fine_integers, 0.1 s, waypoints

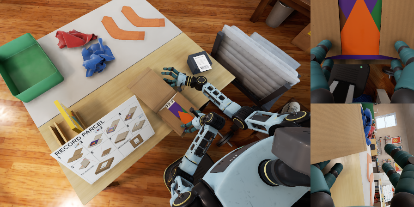R 659 -84 863, 75 65 -12, 22 -8 97, 70, tips 19 -43 131, 19 43 131, -19 44 131, -19 -43 131. L 347 -63 831, 39 9 -92, 26 -97 1, 100, tips 18 59 132, 19 -57 132, -19 -60 131, -19 61 131. Base. Camera 210 275 1789, 33 -21 -92, -53 -85 1
65886,-8437,86329,10510,17939,17497,7013,1877,-4323,13141,1857,4310,13148,-1857,4378,13078,-1857,-4336,13085,34671,-6252,83132,-30117,-3965,-6264,9993,1794,5942,13167,1857,-5671,13197,-1857,-6029,13119,-1857,6063,13089,0,0,0

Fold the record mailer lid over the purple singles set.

66219,-9249,86333,10816,17601,17264,7028,1877,-4314,13042,1857,4346,13146,-1857,4347,13079,-1857,-4445,13090,35307,-5806,82816,-30211,-3459,-5847,8493,1824,5472,13315,1857,-5327,13295,-1857,-5944,13188,-1857,6045,13158,-18,-26,-2
